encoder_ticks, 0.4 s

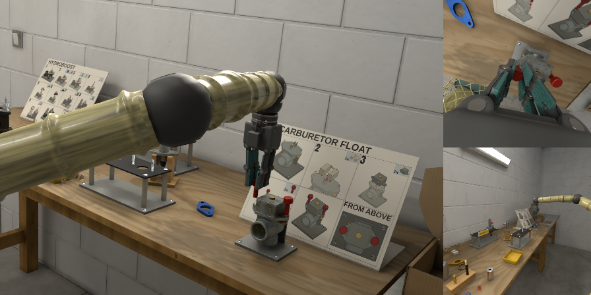R joints 116 28 64 72 -64 -85 -164, 905 -167 173, 1 1 -100, 38 -93 0, 17. Torso joints 564. Base. Camera 111 -1135 595, 55 79 -27, 83 -55 9
3370,2365,2776,2867,1319,1081,178,17,564,0,0,2048

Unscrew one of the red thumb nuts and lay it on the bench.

3476,2337,2606,2947,1444,1185,637,9,563,0,0,2048
